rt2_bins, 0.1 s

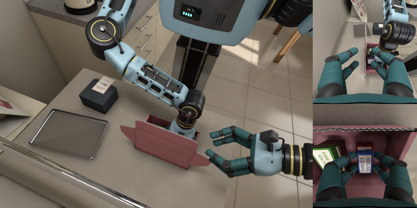R 403 59 50, 14 0 -99, 0 100 0, 37, tips 19 -26 131, 19 27 131, -19 27 131, -19 -26 131. L 473 147 261, -2 -87 -50, -100 0 3, 30, tips 19 23 131, 19 -23 131, -19 -23 131, -19 23 131. Base. Camera 684 50 666, -56 -17 -81, -37 93 5

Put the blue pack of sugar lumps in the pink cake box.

0 128 128 138 128 128 128 148 128 128 128 128 128 128 128 127 128 128 128 128 128 128 128 128 128 128 186 128 128 128 128 128 128 128 128 128 128 128 128 128 128 128
